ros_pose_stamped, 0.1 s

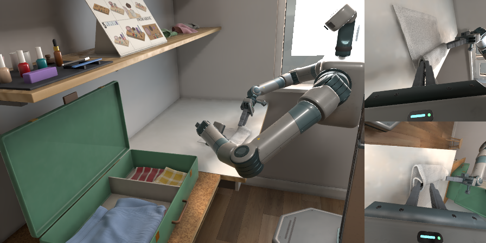R 540 -97 45, 6 81 -59, 1 59 81, 30. L 551 127 46, -6 -81 -59, -18 -57 80, 4. Base. Camera 38 1424 738, 48 -79 -38, -87 -49 -7
right_pose: {position: {x: 0.5395, y: -0.0973, z: 0.0454}, orientation: {x: 0.017, y: 0.890, z: 0.454, w: 0.023}}
right_gripper: {position: 0.0299}
left_pose: {position: {x: 0.5512, y: 0.1271, z: 0.0465}, orientation: {x: 0.885, y: -0.094, z: 0.012, w: 0.455}}
left_gripper: {position: 0.0037}
base: {forward: 0.0000, left: 0.0000, turn_left: 0.000}

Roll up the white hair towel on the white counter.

right_pose: {position: {x: 0.5394, y: -0.0904, z: 0.0458}, orientation: {x: 0.017, y: 0.891, z: 0.454, w: 0.024}}
left_pose: {position: {x: 0.5512, y: 0.1272, z: 0.0464}, orientation: {x: 0.886, y: -0.094, z: 0.012, w: 0.455}}
left_gripper: {position: 0.0014}
base: {forward: -0.0001, left: -0.0001, turn_left: 0.000}
